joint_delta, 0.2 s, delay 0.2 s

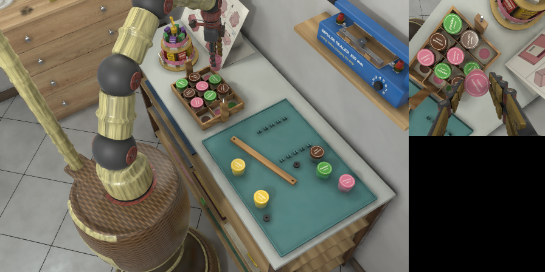R joints -11 31 26 74 -1 49 78, 688 130 998, 0 -1 -100, 92 40 -1, 52. Torso joints 310. Base. Camera -272 -652 2199, 42 40 -82, 60 -80 -8

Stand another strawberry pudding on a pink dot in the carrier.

R456543496465505493540497 B500500500
